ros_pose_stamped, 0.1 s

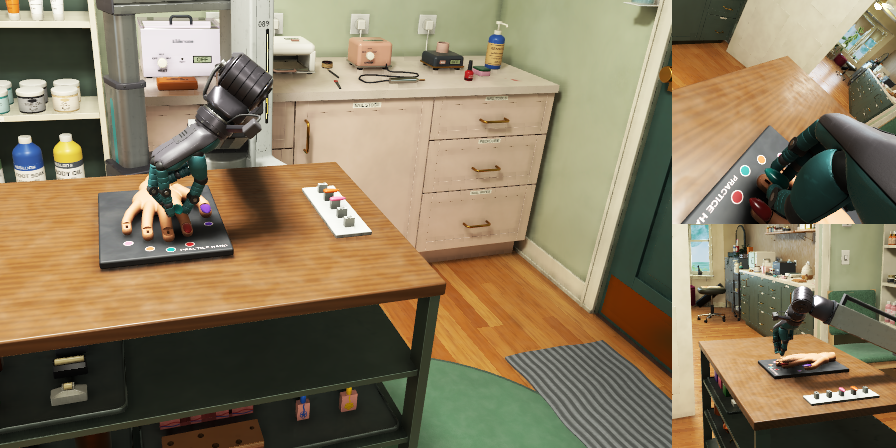R 661 -432 79, 1 -6 -100, -24 -97 6, 11, tips 15 35 121, 24 61 122, 6 61 123, -8 28 65, -17 31 57. Camera 1547 -851 524, -68 59 -44, 63 78 6
pose: {position: {x: 0.6610, y: -0.4323, z: 0.0788}, orientation: {x: 0.992, y: -0.122, z: 0.009, w: 0.030}}
gripper: {position: 0.0110}
thumb: {thumb_x: 0.0153, thumb_y: 0.0349, thumb_z: 0.1215}
index: {index_x: 0.0238, index_y: 0.0611, index_z: 0.1224}
middle: {middle_x: 0.0064, middle_y: 0.0607, middle_z: 0.1227}
ring: {ring_x: -0.0080, ring_y: 0.0282, ring_z: 0.0650}
little: {little_x: -0.0171, little_y: 0.0310, little_z: 0.0568}

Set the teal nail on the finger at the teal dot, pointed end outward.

pose: {position: {x: 0.6560, y: -0.4444, z: 0.0768}, orientation: {x: 0.986, y: -0.165, z: 0.009, w: 0.036}}
gripper: {position: 0.0000}
thumb: {thumb_x: 0.0160, thumb_y: 0.0428, thumb_z: 0.1193}
index: {index_x: 0.0229, index_y: 0.0583, index_z: 0.1216}
middle: {middle_x: 0.0061, middle_y: 0.0558, middle_z: 0.1208}
ring: {ring_x: -0.0081, ring_y: 0.0282, ring_z: 0.0637}
little: {little_x: -0.0167, little_y: 0.0311, little_z: 0.0575}
